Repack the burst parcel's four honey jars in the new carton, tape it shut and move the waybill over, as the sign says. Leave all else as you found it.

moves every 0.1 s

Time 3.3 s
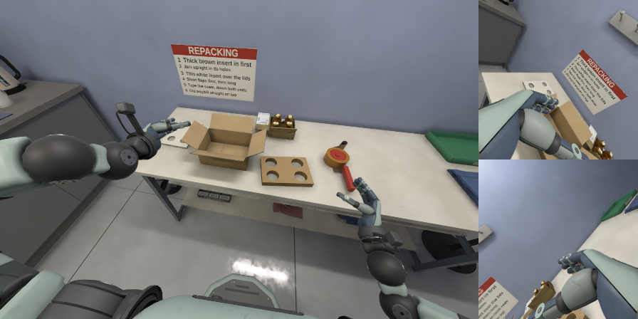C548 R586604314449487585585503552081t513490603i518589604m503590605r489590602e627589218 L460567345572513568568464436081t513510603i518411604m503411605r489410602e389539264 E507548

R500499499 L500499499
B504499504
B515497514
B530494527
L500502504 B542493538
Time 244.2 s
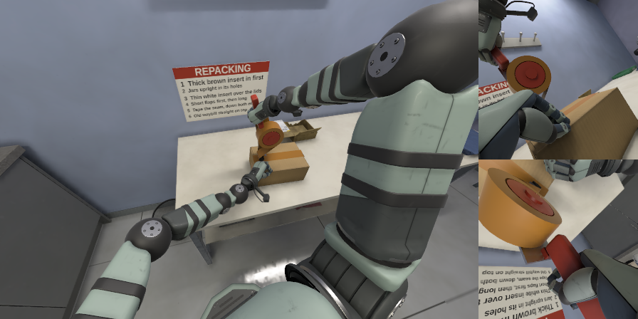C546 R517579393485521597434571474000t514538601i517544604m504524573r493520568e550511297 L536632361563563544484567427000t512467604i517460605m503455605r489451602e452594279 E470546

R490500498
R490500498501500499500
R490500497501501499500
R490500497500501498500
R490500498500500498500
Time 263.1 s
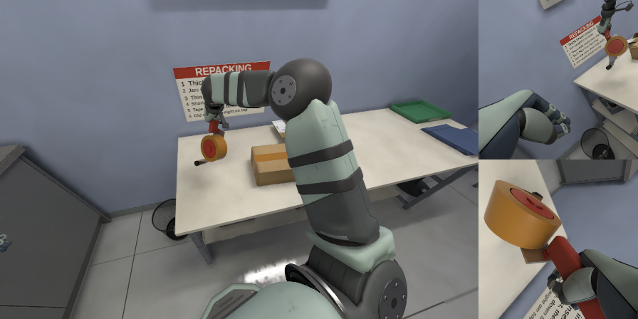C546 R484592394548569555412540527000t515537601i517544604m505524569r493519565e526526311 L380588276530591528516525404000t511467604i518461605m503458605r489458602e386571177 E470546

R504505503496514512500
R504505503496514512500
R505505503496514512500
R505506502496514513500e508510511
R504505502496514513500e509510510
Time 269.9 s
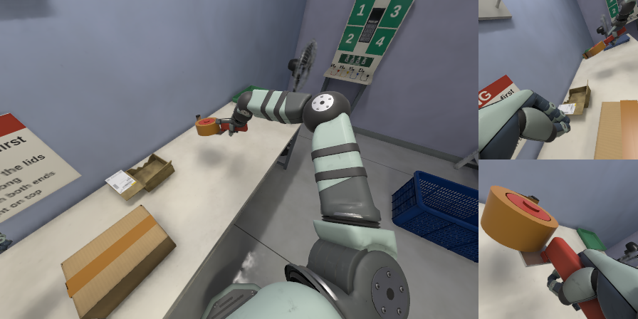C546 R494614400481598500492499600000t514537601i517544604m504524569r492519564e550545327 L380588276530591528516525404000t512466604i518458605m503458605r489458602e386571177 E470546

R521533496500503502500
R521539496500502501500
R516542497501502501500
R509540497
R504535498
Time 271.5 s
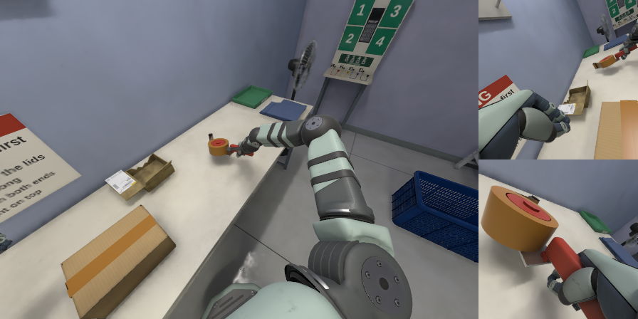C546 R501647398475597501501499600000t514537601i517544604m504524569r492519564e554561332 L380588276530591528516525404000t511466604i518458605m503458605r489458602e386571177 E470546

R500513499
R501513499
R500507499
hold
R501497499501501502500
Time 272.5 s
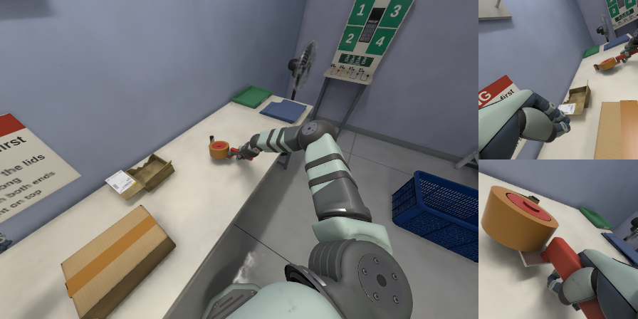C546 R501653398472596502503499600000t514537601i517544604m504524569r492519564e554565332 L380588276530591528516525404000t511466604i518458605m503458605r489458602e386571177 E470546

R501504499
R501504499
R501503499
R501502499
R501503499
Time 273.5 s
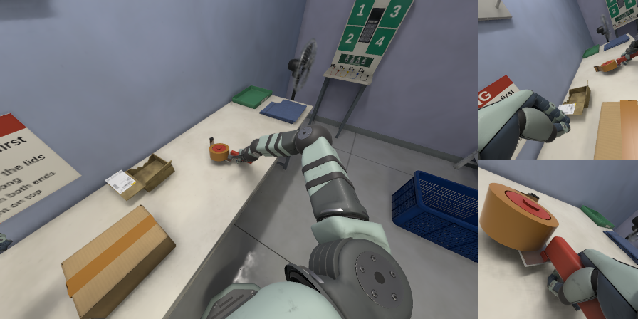C546 R501659399471596503503498600000t514537601i517543604m504524569r492519564e553569333 L380588276530591529516525404000t511466604i518458605m503458605r489458602e386571177 E470546

R501498499500500501500
hold
hold
hold
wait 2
R501499499499500498500t500509496i499491496m501499496r500499497
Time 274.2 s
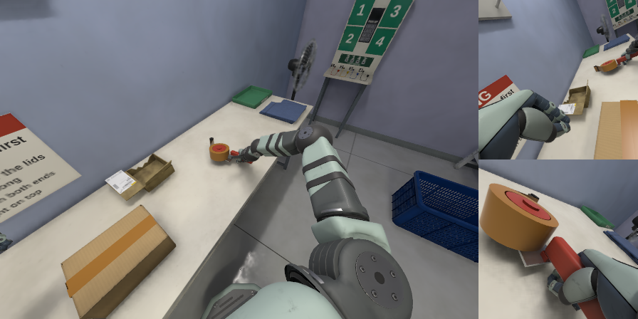C546 R501658399471596503503498600000t514537601i517543604m504524569r492519564e553569333 L380588276530591528516525404000t512466604i518458605m503458605r489458602e386571177 E470546

Rt500501499i500499499m500500499r500500499
Rt500499499i501501500m500501500r500501500
Rt500498499i501502500m500501500
Rr500501499
Rt499499500i500502500m500501499r500501499
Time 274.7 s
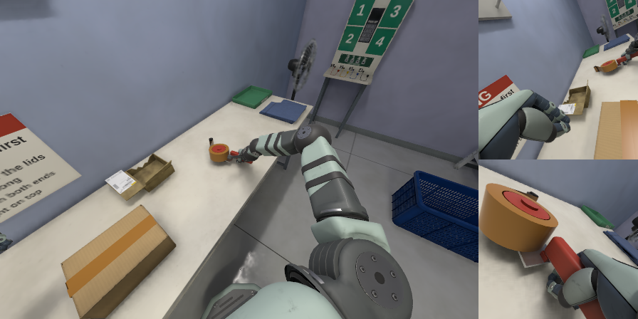C546 R501658399473596503503498600000t515535601i518545604m504524571r492520566e552568333 L380588276530591528516525404000t512466604i518458605m503458605r489458602e386571177 E470546

Rt498493502i500509501m500510516r500510517
Rt498485504i500515502m500524528r499527530
Rt498479504i500520501m500538530r498538530
Rt498477502i500520499m499529518r498530519
Rt499474500i500513499m499529508r499524508
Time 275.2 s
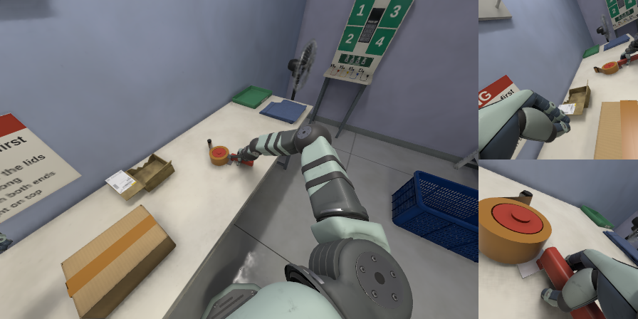C546 R501658399473596503503498600031t513518604i517565605m504558603r490554599e552568333 L380588276530591529516525404000t512466604i518458605m503458605r489458602e386571177 E470546

Rt499474498i500509500m499521503r500514503
Rt499479497i500506501m500517502r500518501
Rt500498500m500514500r500519501
Rt501507501m500511499r499515500
Rt501510502r499511500
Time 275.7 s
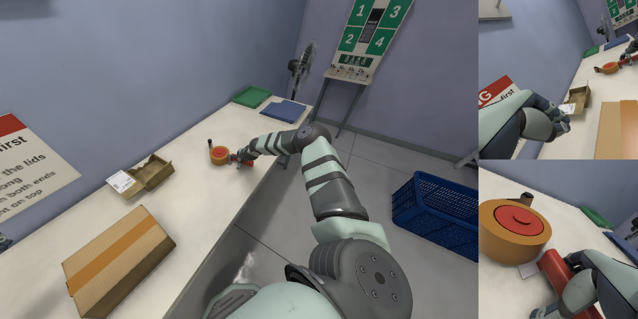C546 R501657399473596503503498600069t512497604i518576605m503581605r490577602e552568334 L380588276530591529516525404000t512466604i518458605m503458605r489458602e386571178 E470546

Rm500501500r499508499
Rm500494501r499505500
Rm500492501
Rm500491501r499499501
Rm500491501r499496501
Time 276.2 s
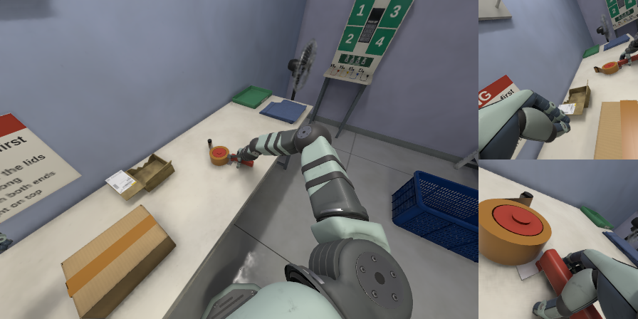C546 R501658399473596503503497600064t513503605i518576606m504582605r489584602e552568333 L380588276530591528516525404000t512466604i518458605m503458605r489458602e386571177 E470546

Rm500491500r500494501
Rr500494500
Rm499494500r500494500
Rr500493500
Rm499498500r500494500
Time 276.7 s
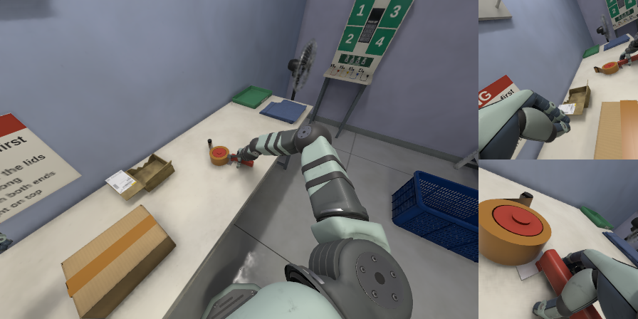C546 R501657399473596503503497600059t513503605i518576606m503573605r489578602e552568333 L380588276530591529516525404000t512466604i518458605m503458605r489458602e386571177 E470546

Rm500499500r500495500
Rr500496500
Rm500501500
Rr500497501
Rr500498501
R501502499t500497500i500502500m499505501r500501501
R501499503t500494500i500506500m500508500r500505501
R501492506t500491500i500507500m500511500r500508500
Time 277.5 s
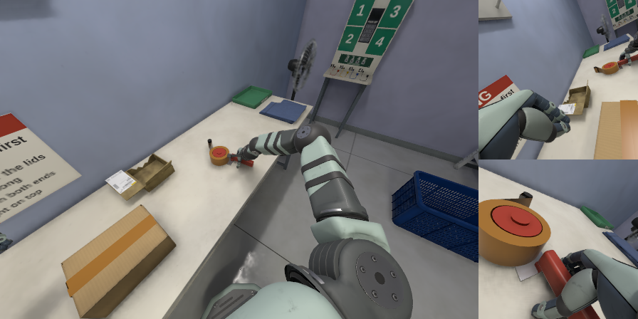C546 R501657400473596503503498600068t513499605i518580606m503579605r490578603e552568333 L380588276530591529516525404000t512466604i518458605m503458605r489458602e386571177 E470546

R502479505t500490499i500510499m500513500r500511500
R502468503t500492499i500508499m500509500r500511499
R502462501r500507500
R501458501
R500452500r500501500
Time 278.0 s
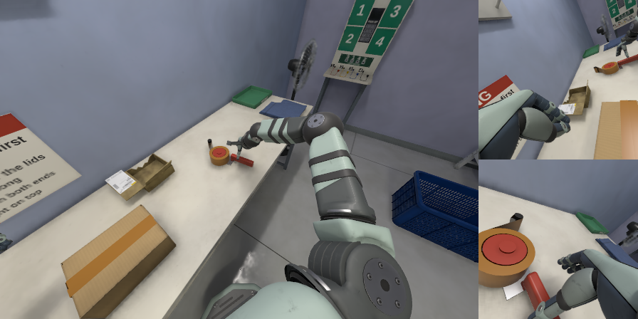C546 R501639402473596502503498600081t513489603i518588605m503589605r490590602e554558331 L380588276530591529516525404000t512466604i518458605m503458605r489458602e386571177 E470546

R501447500
R501447499
R501453499
R500464499
R501477500
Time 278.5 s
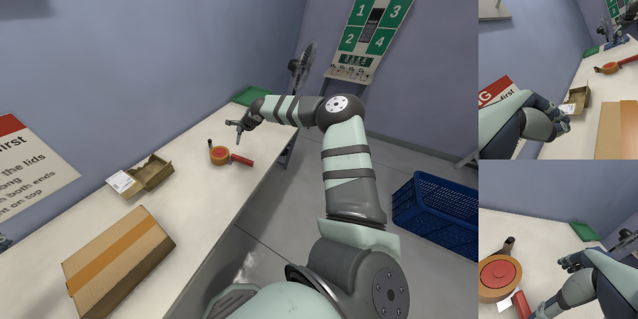C546 R501615402473596502503498600081t513489603i518588605m503590605r490590602e557545327 L380588276530591529516525404000t512466604i518458605m503458605r489458602e386571177 E470546

R501489500
hold
hold
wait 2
B500499502
B502496510
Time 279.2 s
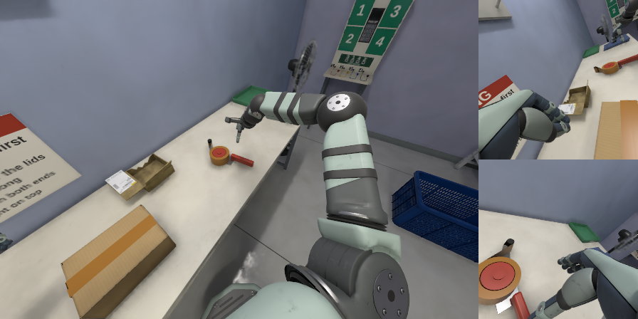C546 R501614402473596502503498600081t513489603i518588605m503590605r490590602e557544326 L380588276530591528516525404000t512466604i518458605m503458605r489458602e386571177 E470546

B506491525
B510485541
B513479554
B515476563
B517474569
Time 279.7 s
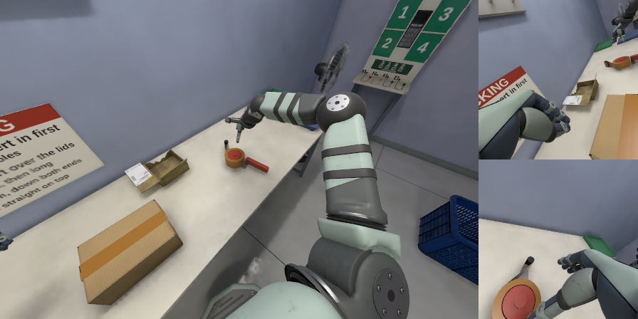C546 R501614402473596502503499600081t513489603i518588605m503590605r490590602e557544326 L380588276530591528516525404000t512466604i518458605m503458605r489458602e386570177 E470546

B518473572
B517473571
B516476565
B514479557
B511483545
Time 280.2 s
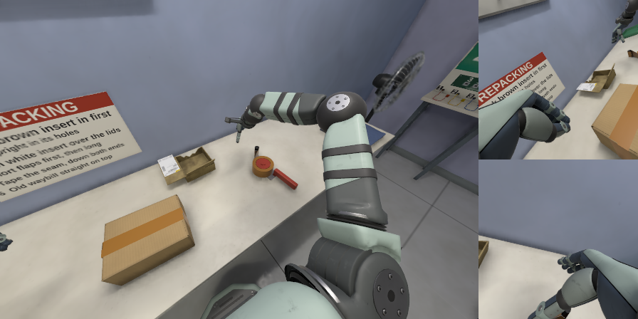C546 R501614402473596502503499600081t513489603i518588605m503590605r490590602e557544326 L380588276530591528516525404000t512466604i518458605m503458605r489458602e386571177 E470546

B507488531
B503494515
hold
hold
hold
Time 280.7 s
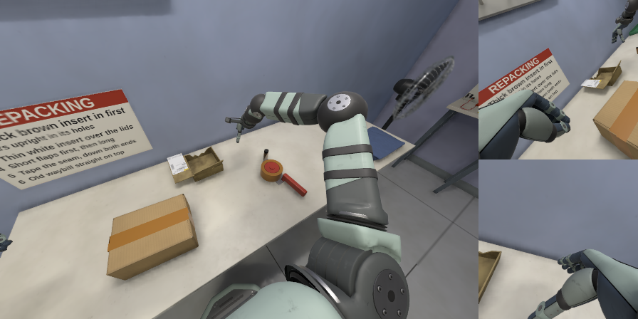C546 R501614402473596502503498600081t513489603i518588605m503590605r490590602e557544326 L380588276530591529516525404000t512466604i518458605m503458605r489458602e386571177 E470546

hold
hold
hold
hold
hold
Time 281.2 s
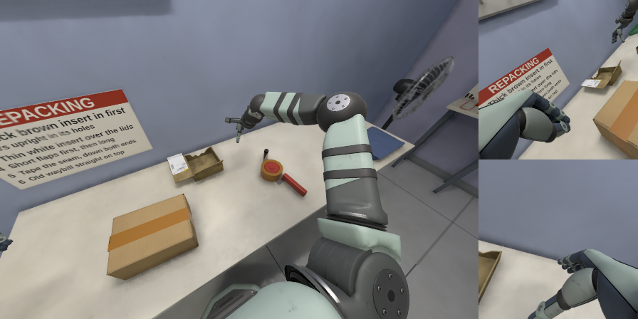C546 R501614402473596502503498600081t513489603i518588605m503590605r490590602e557544326 L380588276530591528516525404000t512466604i518458605m503458605r489458602e386571177 E470546

hold
Lt501504501i500493502m500496501r501502499
Lt501519503i501482504m499483504r502509490
Lt499535501i503464502m501466503r503514472
Lt501538498i502463498m502460499r502508460
Lt501528497r500500467
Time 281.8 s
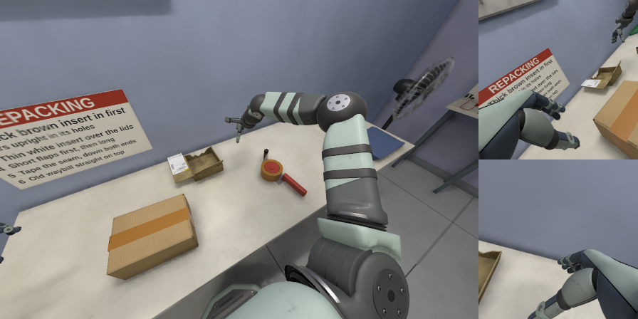C546 R501614402473596502503498600081t513489603i518588605m503590605r490590602e557544326 L380588276530591528516525404042t512488607i520433609m503435609r492471583e386571177 E470546

Lt501516497m502486497
Li500490497m501492498
Lr500498497
R498500498500499500500 L502500501500499499500t500498500i500498499m500501499
R488503496500496500500 L504501505499497497500t500494501i500504500m500507500
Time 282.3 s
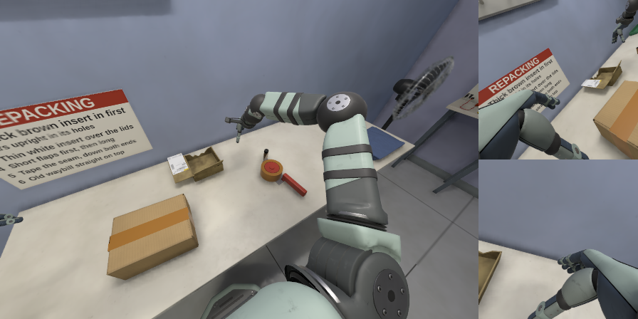C546 R500614402473596502502498600081t513489603i518588605m503590605r490590602e557544326 L380588276531591529516525404081t513509604i520414605m505411605r492467556e386571177 E470546

R476506493501492499500 L506504511497495494500t500491501i500508500m500510500
R463509491501488499500 L509506517495492490500t500490500i500507499m500511500
R455511489501485498500 L511508521494490487500t500489500m500511500
R451512487501483498500 L512508523494490486500t500489500i500505499m500511500
R451511486502483498500 L512508522495489486500t500489500i500507500m500511500
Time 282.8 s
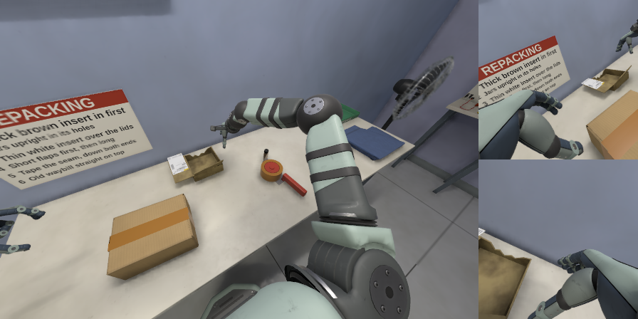C546 R481619397476597498480497598081t513489603i518588605m503590605r490590602e545547328 L385591285544586526533511406056t513495604i520425605m505428605r492466556e384564183 E470546

R451511486501483499500 L513508522495489486500t500488500i500510500m500511500
R453512487501484499500 L513508521494489486500t500491500i500511500m500505500
R458516488501486499500 L513508522494489486500t500497500i500504500m500505500
R466521490501489499500 L512508523495489486500t500497500i500504500
R480527494501493500500 L512508522495489486500r500500499
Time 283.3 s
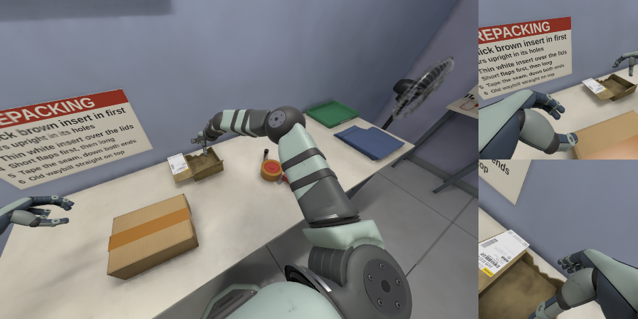C546 R457627390480598493454497589081t513489603i518588605m503590605r490590602e528554328 L392596298560575528552490415034t513484604i520436606m505438605r492466556e383558193 E470546

R493529497501497500500 L513508522494489487500t500501500i500501500
R500525499500499500500 L514508522494489487500t500499500i500502500
R501518499 L514508522495489486500t500493499i500504499m500504499
R502509500 L513508522495489486500t499500500i500501500m501500500
L512508521494489486500t499500500m500499500
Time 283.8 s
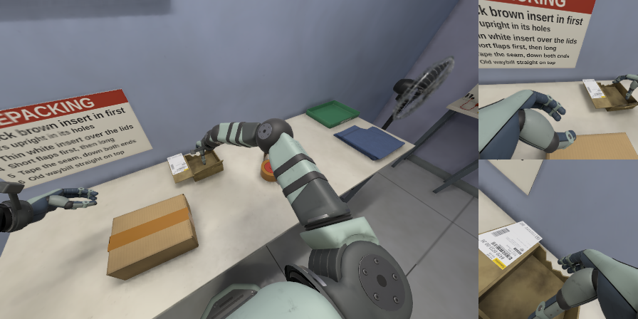C546 R455639390480598493451497587081t513489603i518588605m503590605r490590602e525562329 L399600310572561533562467429026t513480604i520440605m505441605r492466555e383554205 E470546

R502499499 L513508521494489486500t500502500i500499500
L513509522494490487500
L513509522495490487500
L513508522495489486500
L514508521494489486500
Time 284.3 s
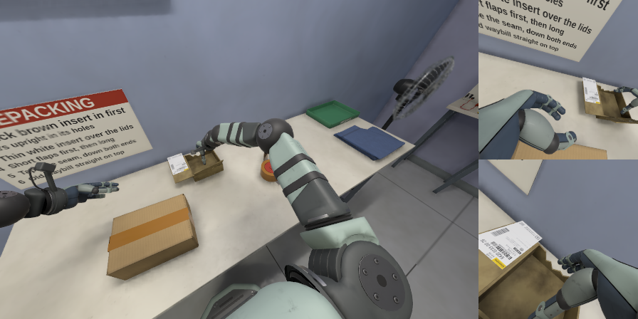C546 R455639390480598493451496587081t513489603i518588605m503590605r490590602e525562329 L405605321578548541562446444030t513482604i520439605m505439605r492466555e383554218 E470546

L514509521494489486500
L513508522495489486500
L513508522494489487500
L514508521494489487500
L514509521494489486500
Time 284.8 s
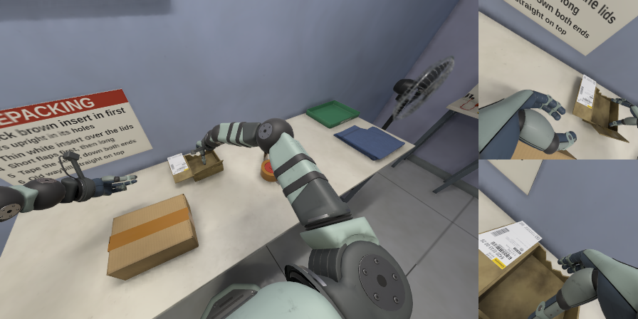C546 R455639390480598493451496587081t513489603i518588605m503590605r490590602e525561329 L412609334579531553554423465030t513482604i520439605m505439605r492466555e386557231 E470546

L514509521495489486500
L514508521495489486500
L514508521494489486500
L513510520494490487500
L512515519495491488500
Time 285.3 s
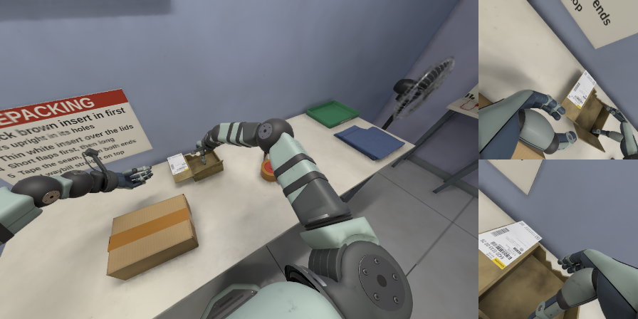C546 R455639390480598493451496587081t513489603i518588605m503590605r490590602e525561329 L419614347573517566537408483030t513482604i520439605m505439605r492466555e390563242 E470546

L509519515496492491500
L506520507498495495500
L502517501e501516505
hold
L500502499
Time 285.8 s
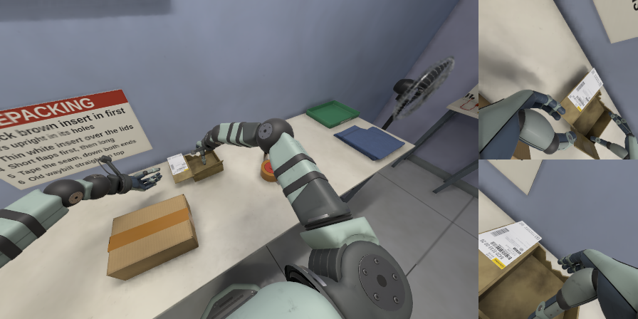C546 R455639390480598493451496587081t513489603i518588605m503590605r490590602e525561329 L422623351570513571529405489030t513482604i520439605m505439605r492466555e391571246 E470546

hold
hold
R498506502
R495514503
R496519502500501500500
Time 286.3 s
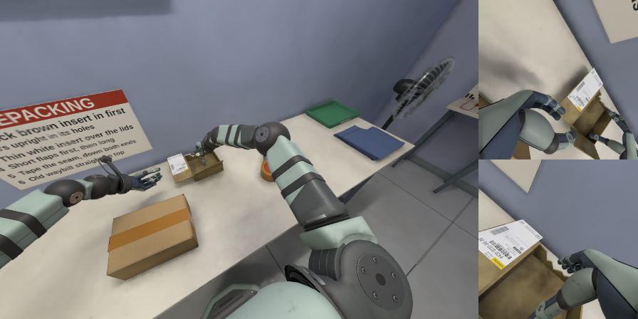C546 R454641391480598493451497587081t513489603i518588605m503590605r490590602e523565329 L421623351570513571529405489030t513482604i520439605m505439605r492466555e391571247 E470546

R498519500
R500519499
R501519499
R502518499
R501516498
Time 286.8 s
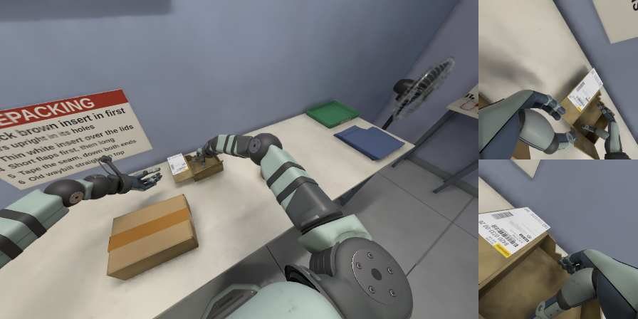C546 R453653391480598493452497588081t513489603i518588605m503590605r490590602e520573328 L422623351570513571529405489030t513482604i520439605m505439605r492466555e391571247 E470546

R501509498
hold
hold
R501499499
R501499499
hold
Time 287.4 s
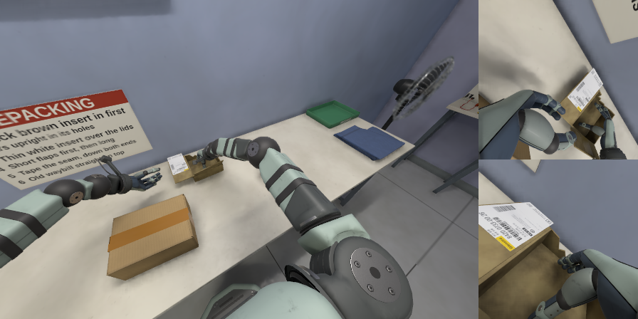C546 R453655391480598493452497588081t513489603i518588605m503590605r490590602e519575328 L421623351570513570529405489030t513482604i520439605m505439605r492466555e391571247 E470546

R501501498
R501502499
R501503499
R501503498
R501503498
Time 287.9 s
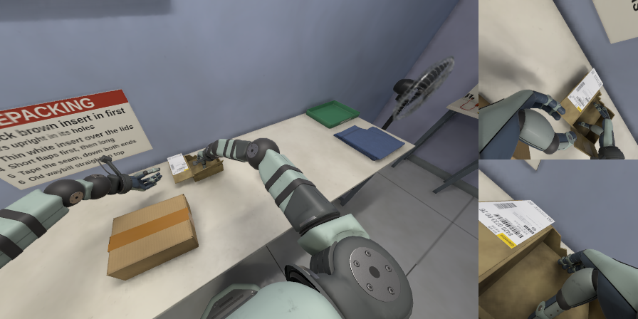C546 R453657391480598493452497588081t513489603i518588605m503590605r490590602e519576328 L421623351570513571529405489030t513482604i520439605m505439605r492466555e391571247 E470546

R501503499
R501504499
R501504498
Rm500501500
R502504498
hold
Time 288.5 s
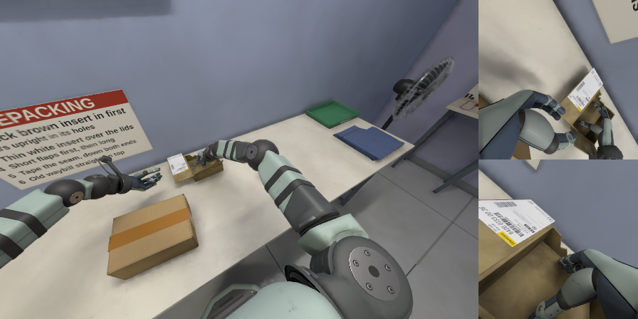C546 R453658392479598494452495588081t513489603i518588605m503589605r490590602e519577328 L421623351570513571529405489030t513482604i520439605m505439605r492466555e391571247 E470546

hold
R502504498499499500500m500502500
R503504497500497500500
R505505496501496500500t499501500
R506504496501495500500m499501501
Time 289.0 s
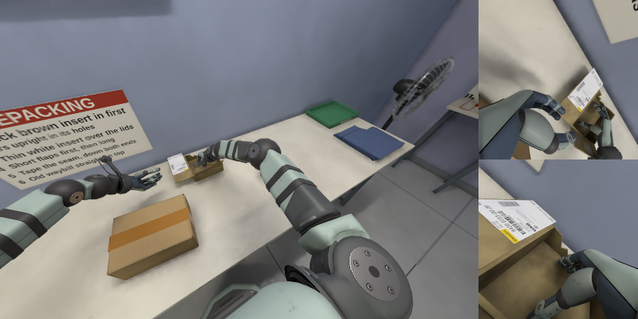C546 R453658391479598495450494586081t515489603i518588605m504591605r490590602e520577329 L421623351570513571529405489030t513482604i520439605m505439605r492466555e391571247 E470546

R507505496500494500500
R507505496500494500500t496499499m500499500
R508505496500494499500t495497498 L501499499
R508505496500494499500t493495497m501498500
R508505496500493500500m501498500
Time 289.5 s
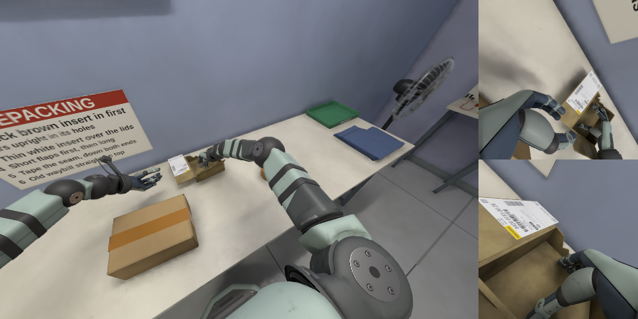C546 R456658390479598493441493580081t515488602i518588605m503592605r490590602e523576330 L421623351570513571529405489030t513482604i520439605m505439605r492466555e391571247 E470546

R508505496500493500500t493497498
R508505496500494499500t494499499m500496501
R507505496499494499500
R507506496499494500500t494500499
R508506496499494500500m500496501
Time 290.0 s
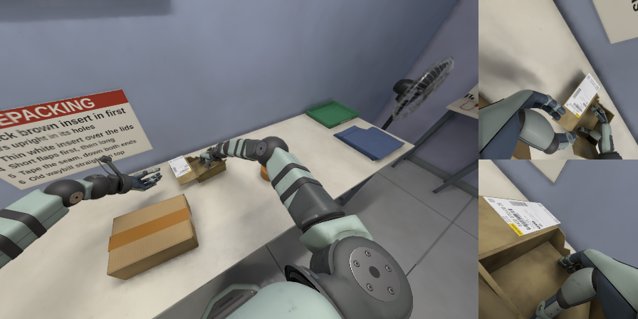C546 R458658390480597491433493574081t512486601i518588605m503592605r490590602e526577331 L421623351570513571529405489030t513482604i520439605m505439605r492466555e391571247 E470546

R508506495499493499500
R508506495500493499500m500495502
R508506495500494499500m500494502
R508506496499494499500t496500500
R508507496499493499500m501494501
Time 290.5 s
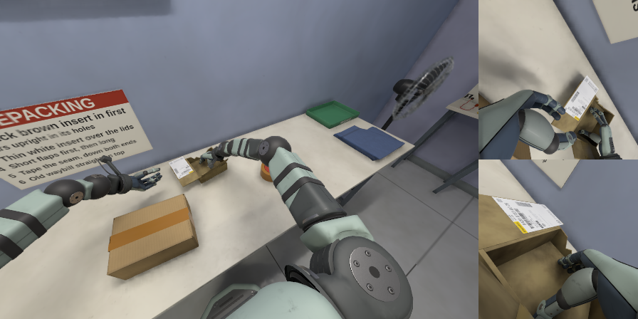C546 R460658389481598489425493566081t511487601i518588605m503591605r490590602e528577331 L421623351570513571529405489030t513482604i520439605m505439605r492466555e391571247 E470546

R508507495499494499500t497499500
R509506495499494499500m501493501
R509507495499493499500t497499499
R508507496499493499500
R508506495499494499500
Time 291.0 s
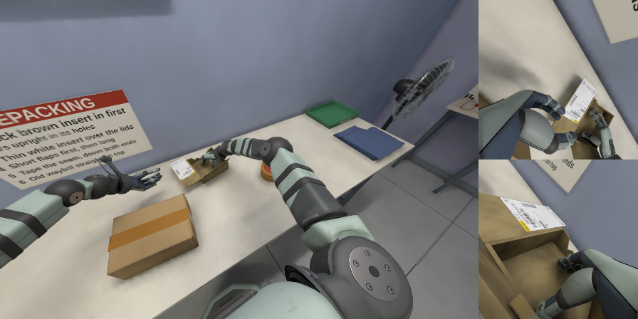C546 R462658388482598488419493558081t512487601i518588605m504589605r490590602e529578332 L421623351570513571529405489030t513482604i520439605m505439605r492466555e391571247 E470546

R508506495499494499500
R508506495499494499500m500495501
R508506495499494499500
R509506495499494499500
R508506495499493499500m500496501
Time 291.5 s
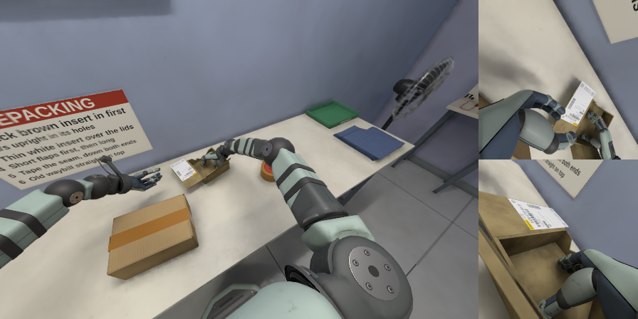C546 R465658387483598486413492549081t512488601i518588605m504589605r490590602e531579332 L421623351570513570529405489030t513482604i520439605m505439605r492466555e391571247 E470546

R508506495499493499500t497499499
R508507495499494499500
R509507495499494499500
R509506495499494499500t497498499
R508506495499494499500
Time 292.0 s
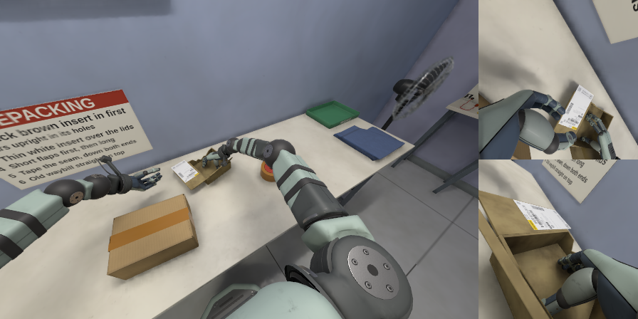C546 R467658386485598485409492541081t512489601i518588605m503588605r490590602e532580332 L421623351570513571529405489030t513482604i520439605m505439605r492466555e391571247 E470546

R508506496499494499500m500498502
hold
hold
hold
R504507496m500499500
R506507492499497498500
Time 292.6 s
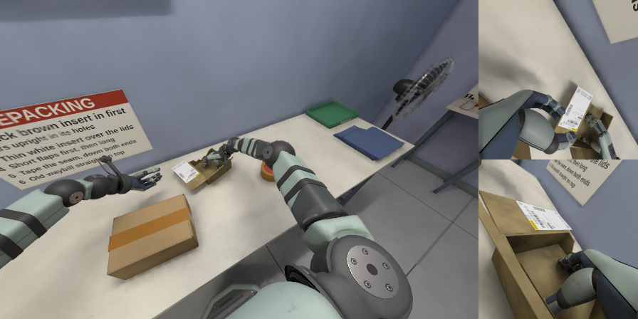C546 R468658386485598484407492537081t513489602i518588605m503588606r490590602e532581332 L421623351570513571529405489030t513482604i520439605m505439605r492466555e391571247 E470546

R507507488499495498500
R508507486498494499500
R508507485498494499500m501499500
R508506485499493499500t500497499
R508506485499493499500
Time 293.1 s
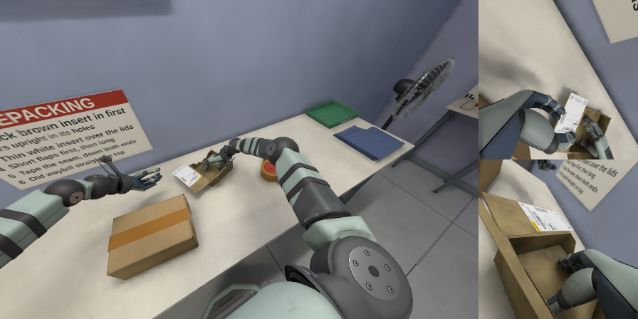C546 R470658381488598483404493528081t510489601i518588605m503589605r490590602e534578332 L421623351570513570529405489030t513482604i520439605m505439605r492466555e391571247 E470546

R508506485499494499500t502497499
R508506485499494499500m502500500
R508506485499494499500t503497499
R507506485499494499500
R507506486499494499500t503497499m501500501
